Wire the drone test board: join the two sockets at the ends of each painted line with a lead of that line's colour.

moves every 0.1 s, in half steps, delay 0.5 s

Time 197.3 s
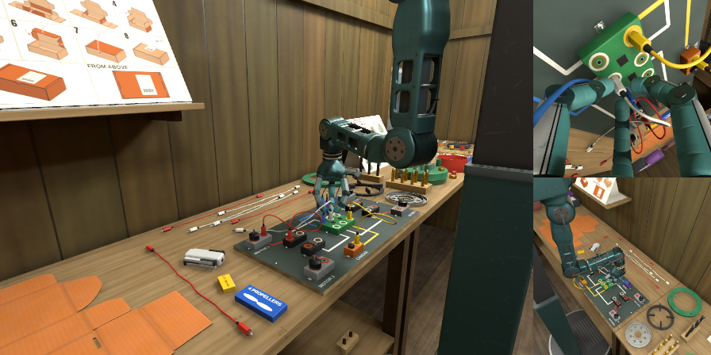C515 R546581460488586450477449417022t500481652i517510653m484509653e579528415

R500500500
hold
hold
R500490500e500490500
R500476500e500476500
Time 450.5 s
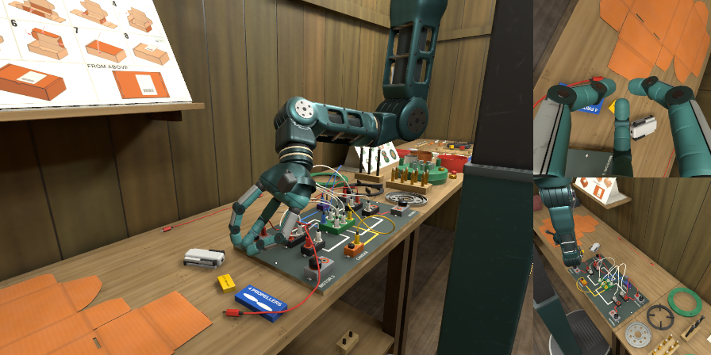C515 R489559368437575477434465566018t500483652i515509652m485508653e574513418

R500498497531456531500
R501498499532456530500
R500500500532456527500
R500500500532456527500
R500500500534454526500
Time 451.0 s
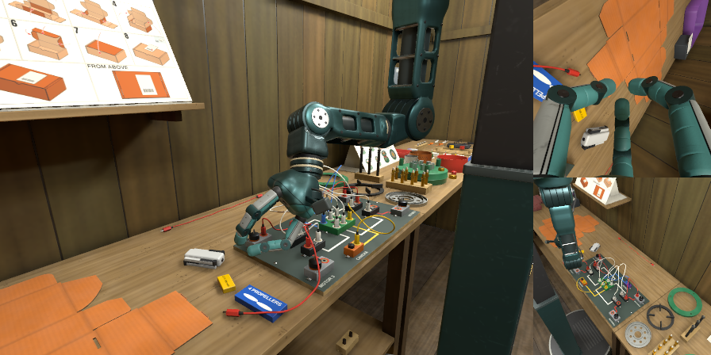C515 R489558367427560467432432527018t500483652i515509652m485508653e579513420

R501498499535454524500
R500498497536456523500
R498498496536456523500
R499498499538456521500
R499498499538456521500
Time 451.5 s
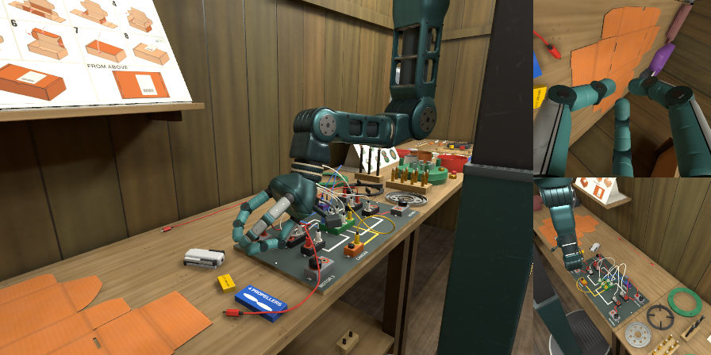C515 R489558367428552454451415480018t500483652i515509652m485508653e580513421

R500498497538456518500
R500500497539456517500
R499500499540456515500
R500500497542456514500
R500498497542456514500
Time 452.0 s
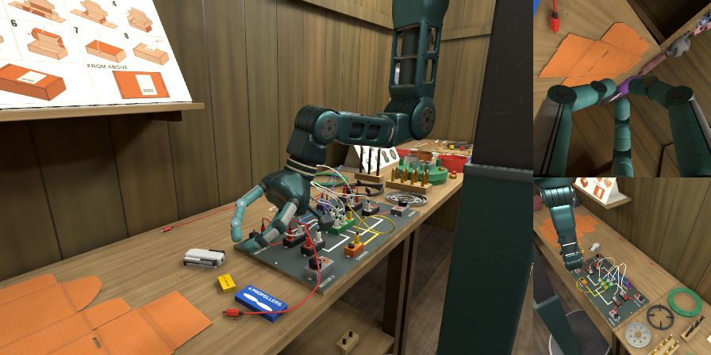C515 R490557366439556444484422440018t500483652i515509652m485508653e580513421

R500498497542456514500
R500498497543458512500
R498498496544458511500
R498498496544458511500
R501500496546458510500
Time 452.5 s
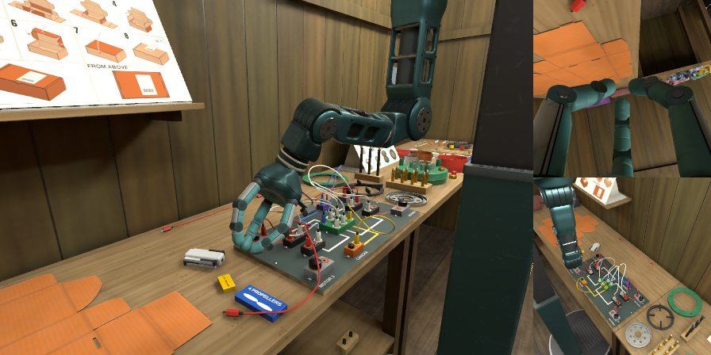C515 R490557365453568444523448418018t500483652i515509652m485508653e577513419

R501500496546460510500
R501500496547462508500
R500498494548462507500
R500498494550462505500
R501500496548462504500
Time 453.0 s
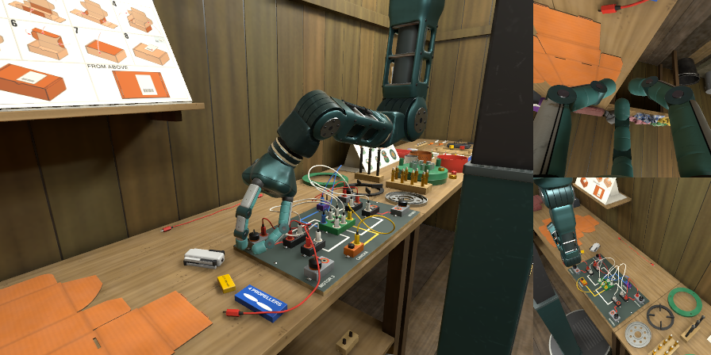C515 R490558365464583458559485420018t500483652i515509652m485508653e573513416

R501502496548464504500
R501508496545466504500
R500524497541472503500
R500570500526482502500
R500608500
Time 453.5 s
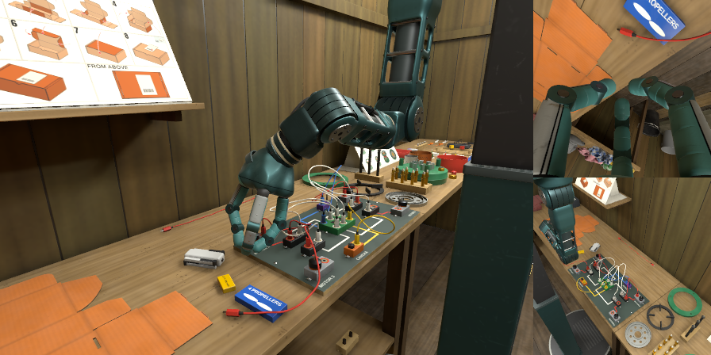C515 R490558364469594485582518446018t500483652i515509652m485508653e569513411

R501610501
R500580500
R500542500
hold
hold
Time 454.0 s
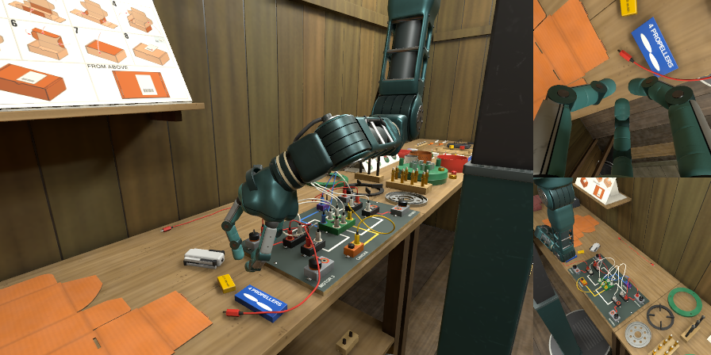C515 R490567364468594509591533476018t500483652i515509652m485508653e567512406

hold
R478532512501502499500
R456562522503504497500
R461560519
R482538508500502500500
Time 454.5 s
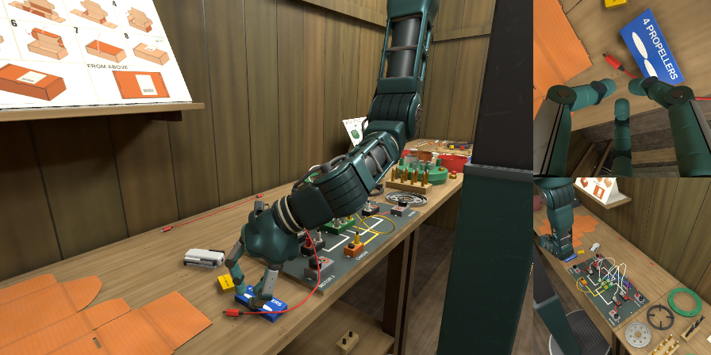C515 R490581364468594508591533476018t500483652i515509652m485508653e565511404

R496522502
R501512501
R500508503
R493508505i504502502
R489508506i505503502
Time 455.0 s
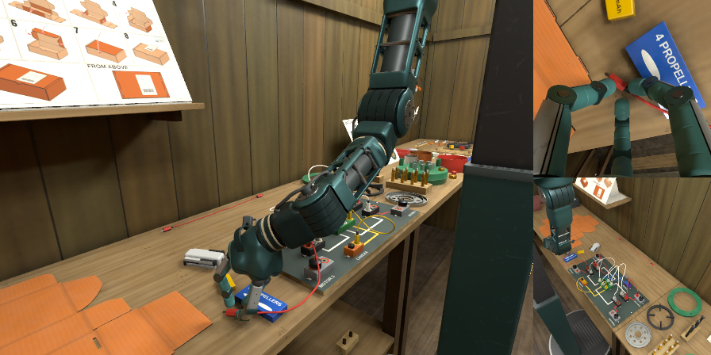C515 R484591368469595510591532474018t500483652i515509652m485508653e558509399

R489508506i504502502m503498500
R492508506i503502501m504498500
R495506506i502501501m504498500
R496506507m501500500
Rt500505498i494497497m506496496
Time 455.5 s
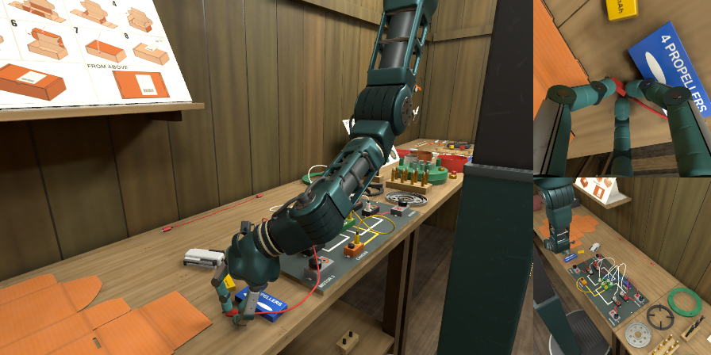C515 R483593368469594510591533474016t500483652i512507651m485508653e555507396

R496504504
R497502503i495497498
R500496503t500504498i495497498m506497497
R501488501t500505498i493496497m506496497
R501474501m507496497
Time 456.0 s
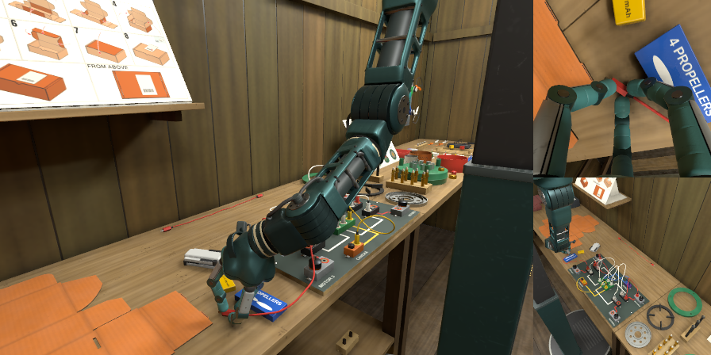C515 R481593368469594510591533474013t500483652i513508651m489506652e553507396

R500462500t500506498i492495496m508495496
R501456501t500507497i491495495m509495495
R501456501i490494494m510494493
R500470500t500508496i489494494m512493493
Ri488493493m512493492
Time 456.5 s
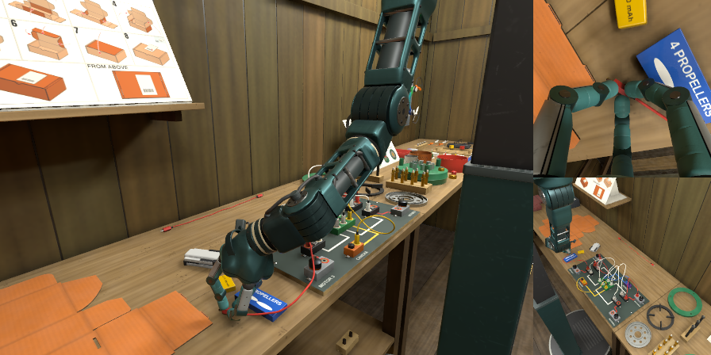C515 R480592368469595510591533474008t500486651i511506651m491505651e554507397

Rt500508495i487493492m513492491
Rt500509495i486492491m514492490
Rt500510495i485491491m515491490
Rt500509495i484491490m516491489
Rt500509495i483490489m517490488
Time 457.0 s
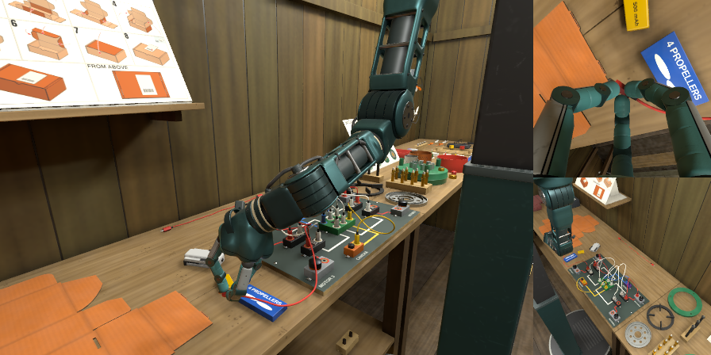C515 R481583369469595510591533474007t500488651i511506651m491505651e559509401

Ri482490488m518490487
Rt500510494i481489487m519489486
Rm520489486
Rt500511493i480488485m521488484
Rt500512493i479488485m522487484
Rt500513492i478487484m523487483
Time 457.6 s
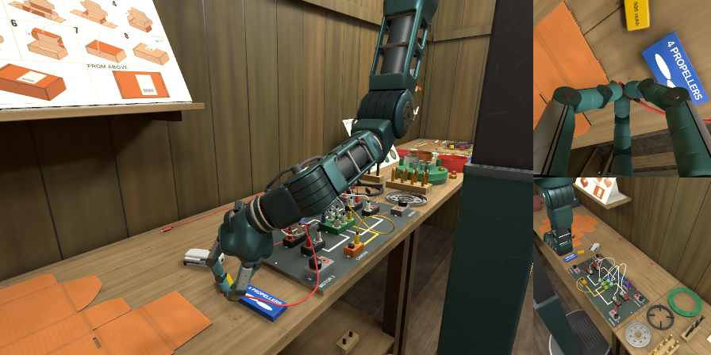C515 R481583369469595510591533474004t500491649i510506651m491505651e559509401

Ri477487483m523487482
R500502497500494500500t500514491i476486482m524486481
R498504493500484500500i475486481m525486480
R497504489500476500500t500515490m525485479
R498504487500474500500
R498506487500472500500
R497506486499472499500
R497506486497472500500
R497506486499472501500i474485479m526485478
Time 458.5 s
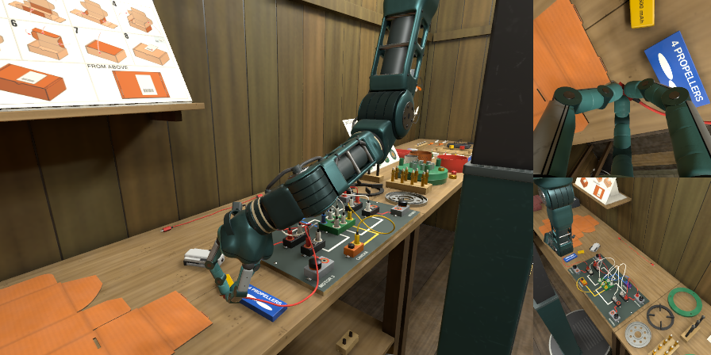C515 R480583367468595507593533480004t500492649i510506650m492505651e559510402

R498512490500476500500
R498522493t500512492i475486481m525485480
R500532497
R500536500
R500528500
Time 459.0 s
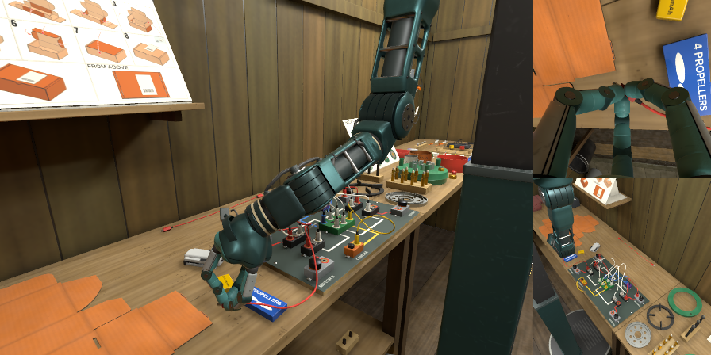C515 R479585364468595499595532503002t500494648i510506650m492505651e561510405

R500514500
hold
hold
hold
Rt500511493i477487483m523487482
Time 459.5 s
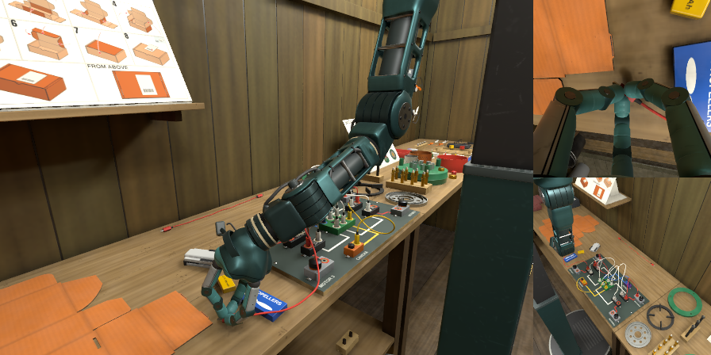C515 R479591362468595497594532511002t500494648i510506650m492505651e559510404

Rt500502498i487492491m513493491
Rt500492503i501500499m498501499
Rt500487505i507504502m492505502
Ri508504502m491505502
hold
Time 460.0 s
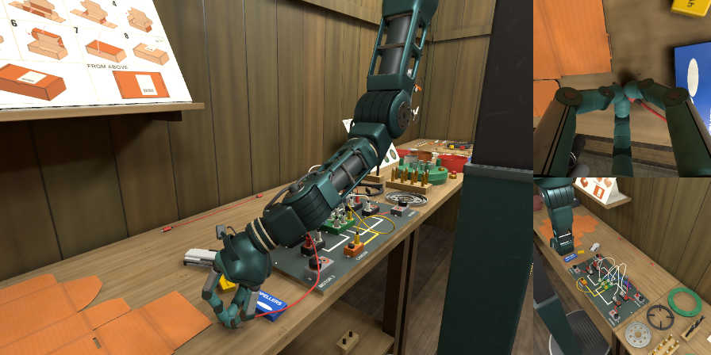C515 R479592362468595496594532511002t500494648i510506650m492505651e558509403

R500496500i502501501m497502501
R500484500
R499470501
R499456501
R507440501t500502499i499499499m502499499
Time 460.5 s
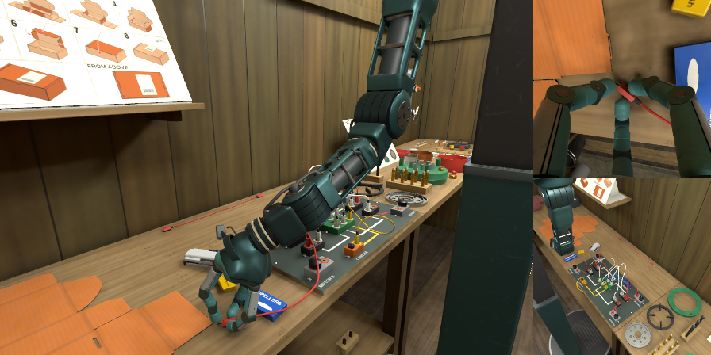C515 R479592362468595496594532511021t500481652i516509652m484509652e558509403

R521422501500498500500t500506498i493496497m508496497
R540440501500496500500t500502499i498499499m502499499
R552498502500494500500t500506498i492496497m508496497
R550540502500494500500t500499501i501501501m499500501
R528534502t500503499i496498498m505497498
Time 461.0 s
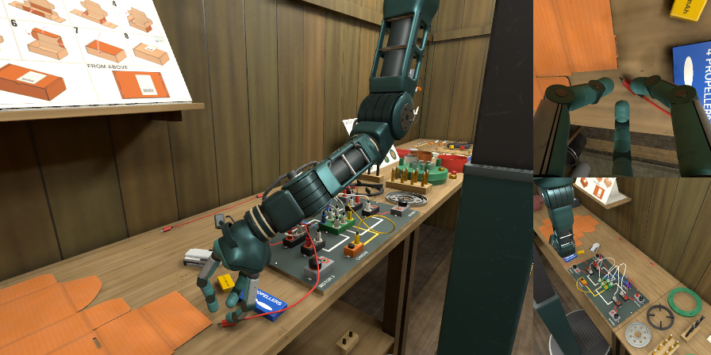C515 R479585362468595496594532511023t500480653i517510653m482510653e560510405

R508512500t500497501i504502502m496502502
Rt500497501
hold
R487514499500504500500
R463544499500514500500
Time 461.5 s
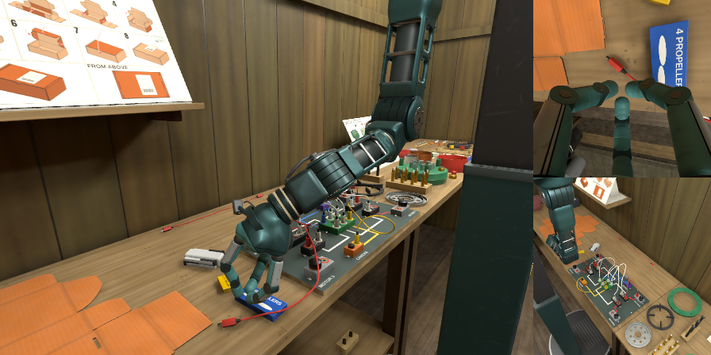C515 R489581363468595495593532515011t500485651i512507650m488507651e569513412

R453560498500516500500
R467548497500510500500
R487530499
R499518501
R500510503
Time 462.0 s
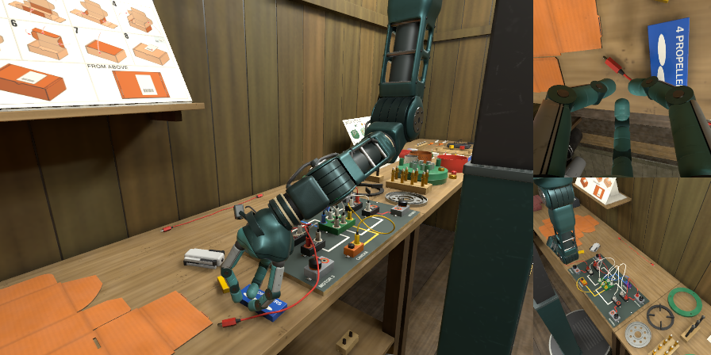C515 R488584363468595496594533513018t500483652i515508652m485508652e569513411

R496504502
R490504499
R487506499
R487506499i497498501m503498501
R490506502
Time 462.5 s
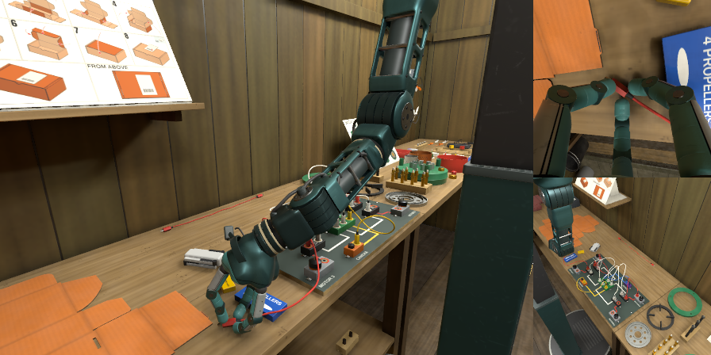C515 R482593362468595498594532507018t500483652i515509652m485508652e560510403

Ri500500501m503498501
R494506503t500510496i489493493m512493493
R494506503t500523487i474485480m526485479
R496502502t500531478i463479465m536479464
R500498503t500529480i465479467m534480467
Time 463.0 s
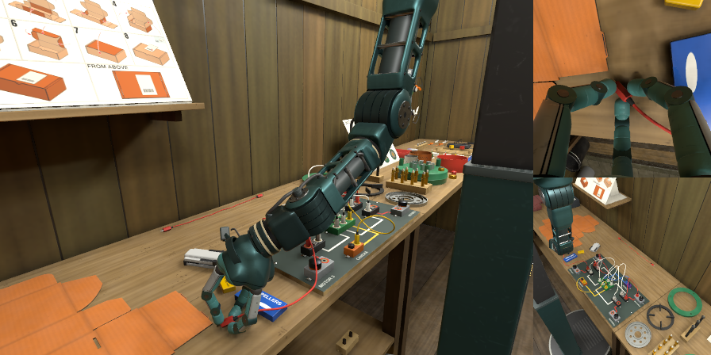C515 R480593362467595498594533507015t500483652i513508652m488507652e557509401

R503494503
R503484503t500526483m533481469
R503470500t500523484m534481468
R500458500
R500454500
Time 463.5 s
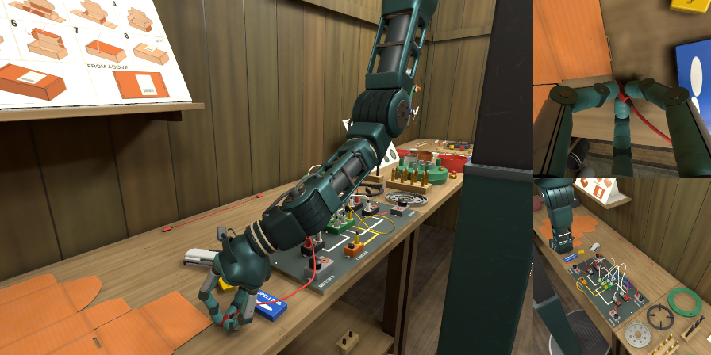C515 R478593362467594498594533507007t500488649i510506650m491505650e556509401

R500462500
R500478500
hold
hold
hold
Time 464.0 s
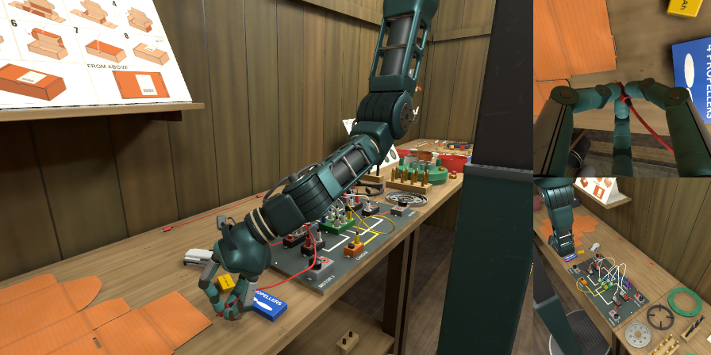C515 R479587362468595498594532507006t500490648i511506650m491505650e559510404

hold
Rt500523485i465480467m534482468
R500492500m534482468
R501480501500502497500i464480467m535482468
R509460508500502492500i464480467m535482468
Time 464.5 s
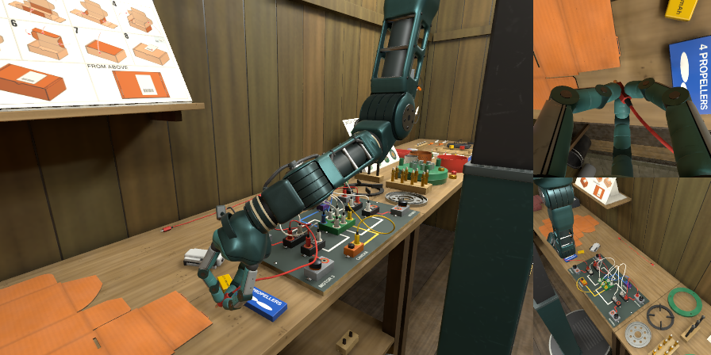C515 R479583363468595498594532507006t500490648i511506650m491505650e561511405

R521440519499504483500i464480467m535482468
R540430534500506476500i464481467m535482468
R558432546499506469500t500523486i464481467m535482468
R573444557499506466500i464481466m535482467
R580456563500506465500i464481466m535482467
R583468566501506463500i464481466m535482467
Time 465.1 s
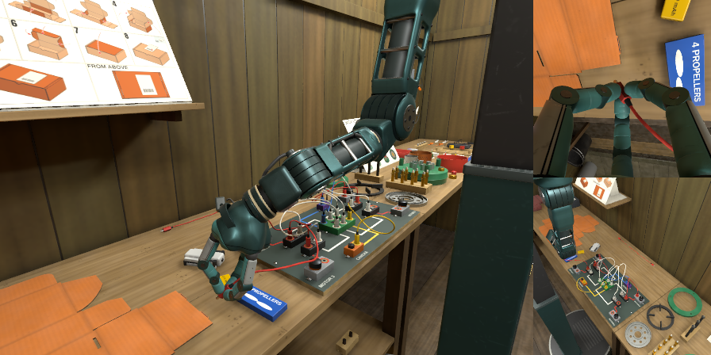C515 R480577363471596498596529506006t500490649i511506650m491505650e562511406

R585478567500506462500t500523485i464481466m535482467
R586488569500508462500i464481466m535483467
R588498570500508462500i464481466m535483467
R586510569500508462500i464481466m535483467
R583526566500508462500i464481466m535483467
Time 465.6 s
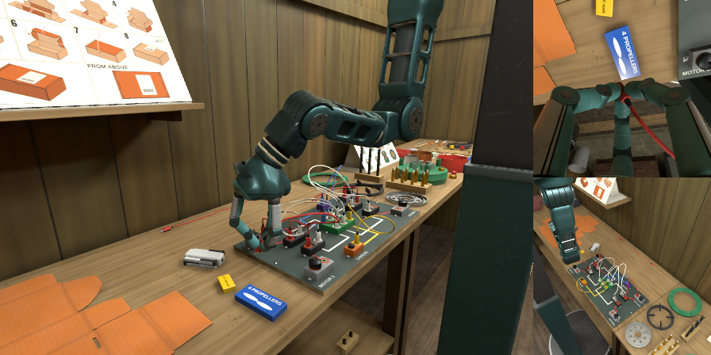C515 R497562376498600498600502500006t500490649i510506650m491505650e570513414

R567548554500508465500i464481466m535483467
R543576537500506470500i464481466m536483467
R521588519501502482500i464481466m536483467
R507578507i464481466m536483467
R501554501501500499500i464481466m536483467
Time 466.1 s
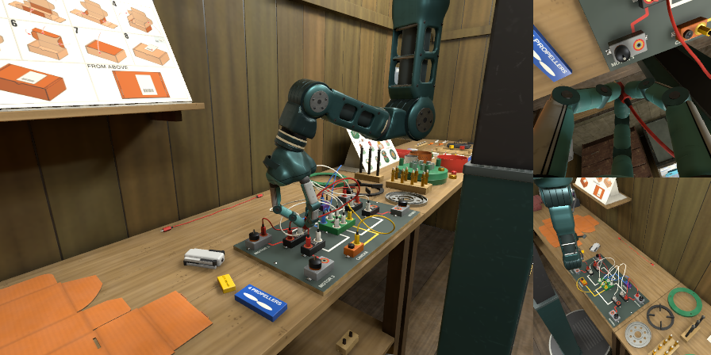C515 R520561393530595496595470495006t500490649i510506650m491505650e579513420

R500524500t500522485i463481466m536483467
R500506500i463481466m536483467
Ri463481466m536484467
Ri463481466m536484467
Rt500522486i463481466m536484467
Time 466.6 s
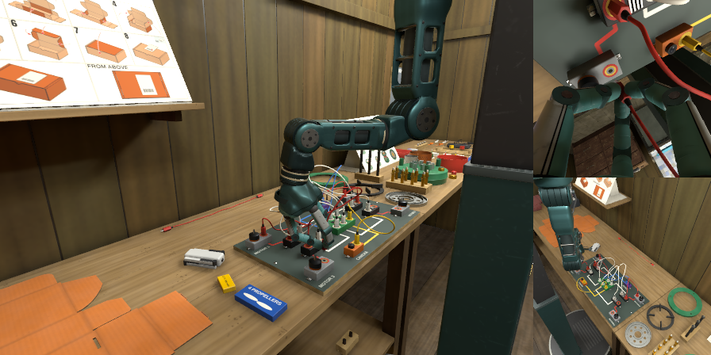C515 R529579400547588494588453492006t500490649i510506650m491505650e581513420

Ri463481465m536484467
Ri463481465m536484467
Ri463481465m536484467
Ri463481465m536484467
R499502501499500499500i463481465m536484467
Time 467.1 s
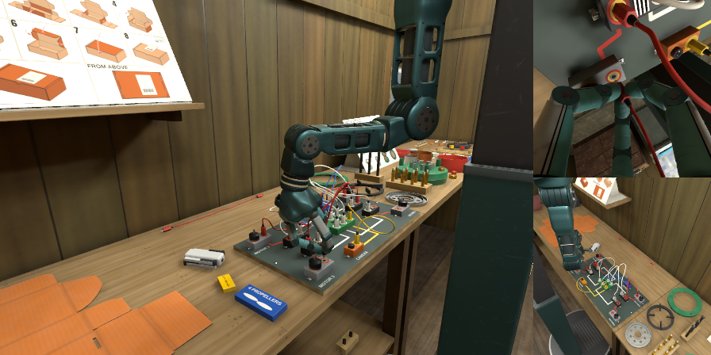C515 R529581400546588495588453492006t500490649i510506650m491505650e581513420

R499506501500500497500i463481464m536484466
R499510501500502497500i463481464m536484466
R500508500i463481464m536484466
R500508500t500521486i463481464m536484466
R500508500i463481464m536484466
R500508500i462481464m536484466
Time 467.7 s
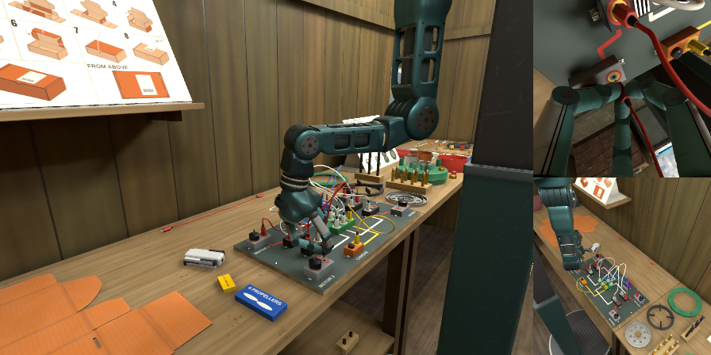C515 R529581400547588494588453492006t500490649i510506650m491505650e581513420

Rt500521487i462481464m537484466
Ri462481464m537484466
Ri462481464m537484466
Ri462481464m537484466
R500502500i462481464m537484466
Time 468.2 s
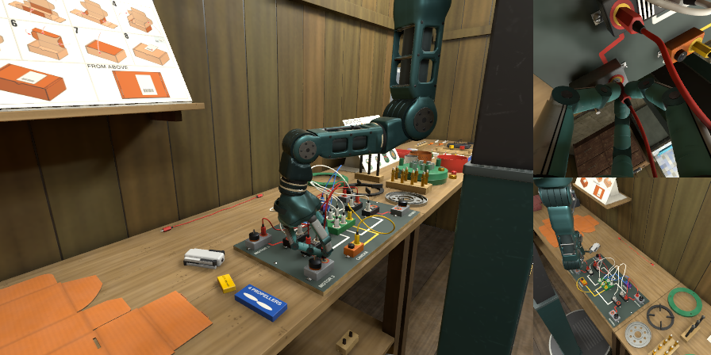C515 R529583400548588494587452491006t500489649i510506650m491505650e580513420

Ri462481464m537484466
Ri462481463m537484466
Ri462481463m537484466
Rt500525482i465480468m534480468
R500504500
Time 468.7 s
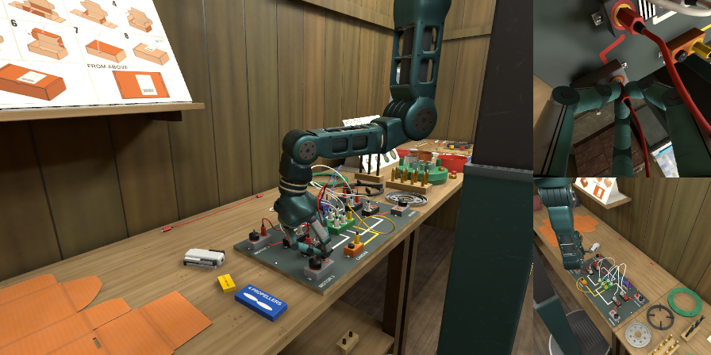C515 R529583400548588494587452491006t500489649i510506650m491505650e580513420

R501506499
R503510500
R503514500
R501516501
R503518500
R503520500
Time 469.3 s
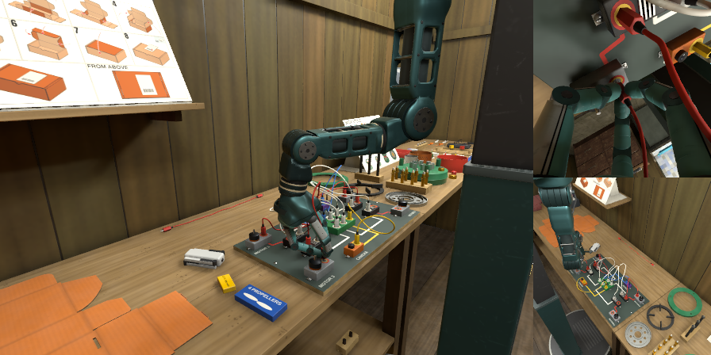C515 R529583400548588494587452491005t500490649i510506650m491505650e579513420

R506520500
R506522500
hold
hold
hold
